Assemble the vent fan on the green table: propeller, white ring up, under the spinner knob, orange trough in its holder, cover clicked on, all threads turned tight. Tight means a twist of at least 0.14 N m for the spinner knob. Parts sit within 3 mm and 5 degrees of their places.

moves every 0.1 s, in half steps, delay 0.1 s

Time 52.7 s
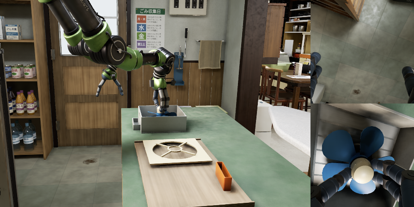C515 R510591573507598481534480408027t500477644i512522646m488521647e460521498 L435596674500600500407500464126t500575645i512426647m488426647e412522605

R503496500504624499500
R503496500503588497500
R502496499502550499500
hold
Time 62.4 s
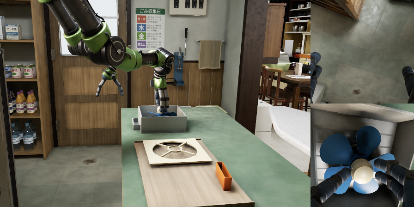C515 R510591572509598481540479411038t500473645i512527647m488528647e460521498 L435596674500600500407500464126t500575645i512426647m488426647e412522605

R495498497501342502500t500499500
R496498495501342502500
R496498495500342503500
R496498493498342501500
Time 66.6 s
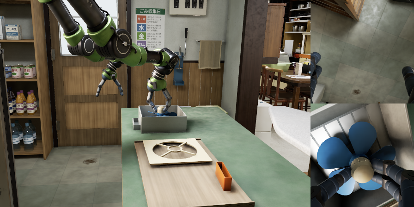C515 R510591572519598496596481481027t500477645i512522647m488520646e464515503 L435596674500600500407500464126t500575645i512426647m488426647e412522605

hold
R499498498500506500500
R499498498500514500500
R499498498500520500500
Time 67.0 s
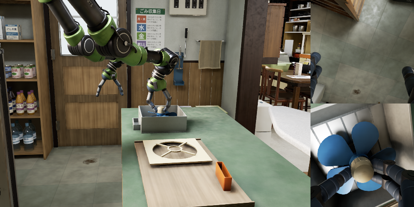C515 R510591572519598497597481485026t500477644i512522647m488519646e465515504 L435596674500600500407500464126t500575645i512426647m488426647e412522605

R499498498500522500500
R499498498502522499500
R499498498502522499500
R499498498502518499500
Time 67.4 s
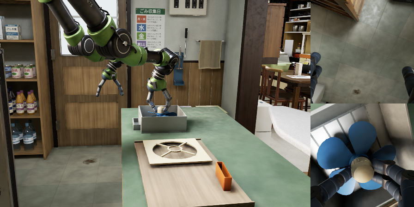C515 R510591572518598494595481475027t500477644i512522647m488520646e464515503 L435596674500600500407500464126t500575645i512426647m488426647e412522605

hold
hold
hold
hold
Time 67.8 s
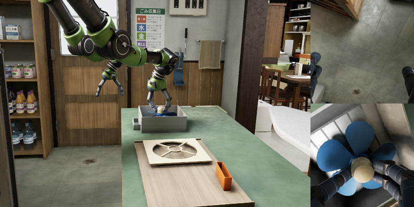C515 R509591572518598493593481469026t500477644i512522647m488520646e464516503 L435596674500600500407500464126t500575645i512426647m488426647e412522605

R500496497t500508498i500492497m500495498
R500494497t500503499i500497499m500498499
R500488497500506500500t500499500i500501500m500501500
R499480496500512500500t500498500i500502500m500502500
R501462489502526499500t500497500i500503500m500504500
R505446475502540499500t500497500i500504500m500505500
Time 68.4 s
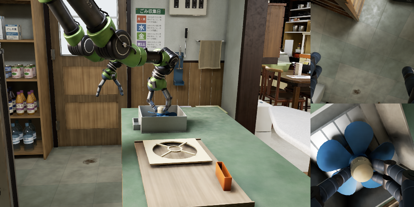C515 R510590572517598493592481467031t500475645i512524647m488521646e464516502 L435596674500600500407500464126t500575645i512426647m488426647e412522605

R516438439503554497500t500487500i500512500m500514500
R526442401506562498500t500479501i500520500m500521501
R536460364507558496500t500474501i500525500m500527501
R540478341510550497500t500473500i500528499m500528500
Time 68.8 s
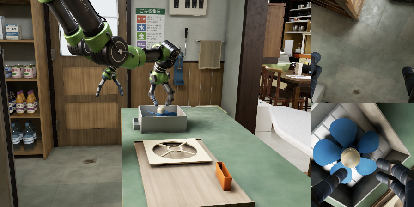C515 R512582565517598490581481445053t500463645i512534647m488533647e461523494 L435596674500600500407500464126t500575645i512426647m488426647e412522605

R545494329510544497500t500475499i500526499m500527499
R546502326509540495500t500484499m500518499
R546504326509538495500
R546506326509538495500
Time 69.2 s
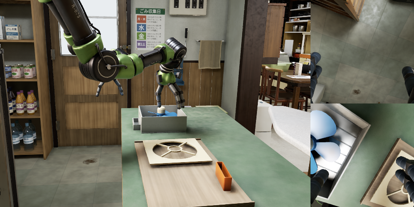C515 R519580541516598492564483425114t500433645i512565647m488565647e455533477 L435596674500600500407500464126t500575645i512426647m488426647e412522606

R546506326509538495500
R546506326509538495500
R547504328509538495500
R547504328510538497500
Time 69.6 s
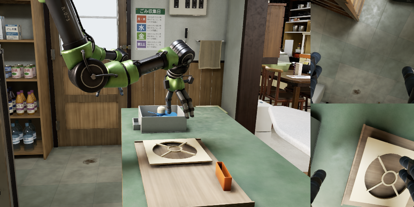C515 R526581514517598494547487413119t500431645i512567646m488568647e449537464 L435596674500600500407500464126t500575645i512426647m488426647e412522606

R547504328510538497500
R547506328510538497500
R549506326509538495500
R546506326510538497500
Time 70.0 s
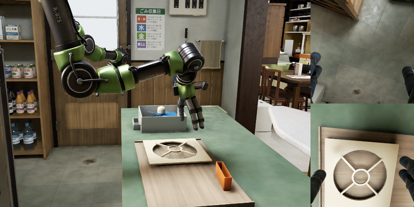C515 R534581488517598496528491404119t500431645i512567646m488568647e445539456 L435596674500600500407500464126t500575645i512426647m488426647e412521606

R546506326509538498500
R545504329509536498500
R545506335509536498500
R541510346509534498500
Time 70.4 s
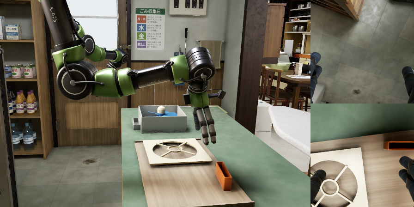C515 R541583462518598498508497400119t500431645i512567646m488568647e447539450 L435596674500600500407500464126t500575645i512426647m488426647e412521606

R534524371506528498500
R528536397506522498500
R516544433503514497500
R509542461502508499500
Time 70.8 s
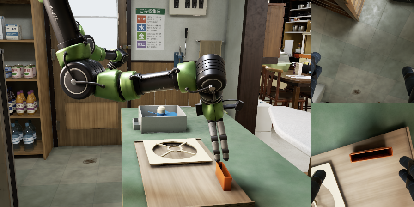C515 R547586441519598500492501400119t500431645i512567646m488568647e452537444 L435596674500600500407500464126t500575645i512426647m488426647e412521606

R503530482
hold
hold
hold
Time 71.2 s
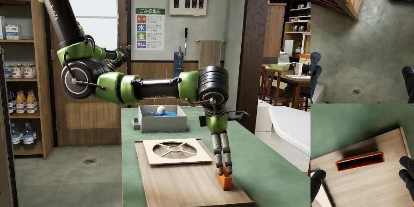C515 R549591436519598500489502401119t500431645i512567646m488568647e453537443 L435596674500600500407500464126t500575645i512426647m488426647e412521606

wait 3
R498500501
hold
hold
R497500500
